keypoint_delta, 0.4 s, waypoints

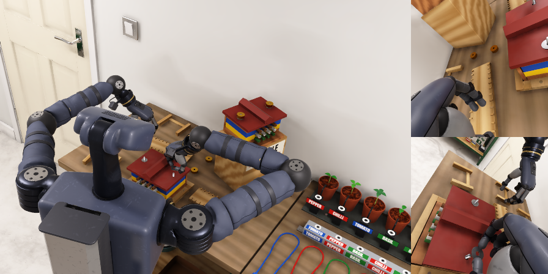R -35 1027 1152, 0 100 -1, -64 1 77, 7, tips 18 31 106, 18 62 109, 7 45 64, -10 42 57, -22 41 52. L -174 1060 1394, 0 100 0, -99 0 12, 40, tips 15 -20 124, 24 -74 125, 6 -75 125, -10 -40 66, -22 -39 59. Base. Camera 1153, 4 61 79, 100 -7 0

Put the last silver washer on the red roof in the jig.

R497502500496500508505500497t500503499i501495497m500500500r500501500l501499500 L500500500496499500505499499t500500500i500501500m500500500r500500500l500500500 B500500500
